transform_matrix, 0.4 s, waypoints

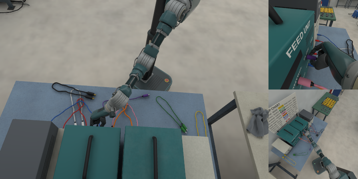R 110 -914 158, 30 -47 -83, -85 -52 -1, 2, tips 12 36 122, 26 61 126, 7 46 62, -10 44 56, -22 42 51. Base. Camera 378 -1054 1108, -24 43 -87, 79 61 8
matrix: 0.429 -0.853 0.296 0.110 -0.711 -0.521 -0.473 -0.914 0.558 -0.008 -0.830 0.158; gripper: 0.002; thumb: 0.012 0.036 0.122; index: 0.026 0.061 0.126; middle: 0.007 0.046 0.062; ring: -0.010 0.044 0.056; little: -0.022 0.042 0.051
base: 0.000 0.000 0.000

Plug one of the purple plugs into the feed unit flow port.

matrix: 0.432 -0.850 0.301 0.113 -0.705 -0.527 -0.475 -0.913 0.562 -0.008 -0.827 0.159; gripper: 0.007; thumb: 0.009 0.033 0.122; index: 0.015 0.065 0.125; middle: 0.007 0.046 0.063; ring: -0.010 0.044 0.055
base: 0.000 0.000 0.001
